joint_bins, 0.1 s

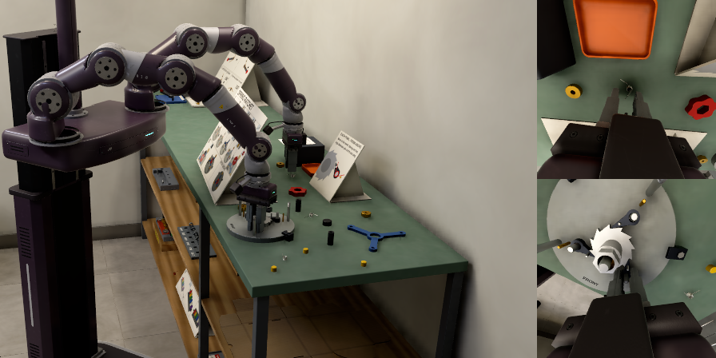R joints -30 59 26 53 0 42 -60, 496 69 29, 0 0 -100, 100 1 0, 15. L joints 49 56 22 66 0 35 -14, 377 557 36, 1 0 -100, 58 -81 0, 27. Torso joints 799. Base. Camera 1227 -1399 756, -40 85 -34, 90 44 4

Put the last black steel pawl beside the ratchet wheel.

128 128 128 128 128 128 128 28 128 130 128 127 128 127 128 74 128 128 128 128
